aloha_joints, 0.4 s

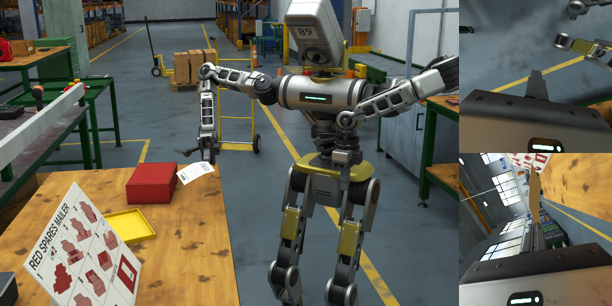R joints 49 104 -103 128 61 41 -88, 342 -297 976, 82 57 -8, -10 0 -99, 0. L joints 129 48 -135 137 98 -63 169, 299 186 962, 0 0 -100, -100 -3 0, 0. Torso joints 424. Base. Camera 1589 680 1514, -78 -55 -31, -57 82 -3
[2.253, 0.838, -2.348, 2.397, 1.717, -1.099, 2.953, 0.00, 0.853, 1.815, -1.798, 2.235, 1.065, 0.724, -1.543, 0.00, 0.424, 0.000, 0.000, 0.000]

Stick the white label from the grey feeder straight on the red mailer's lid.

[2.254, 0.842, -2.349, 2.397, 1.716, -1.098, 2.950, 0.00, 0.854, 1.816, -1.798, 2.236, 1.066, 0.721, -1.544, 0.00, 0.424, -0.110, 0.007, -0.117]
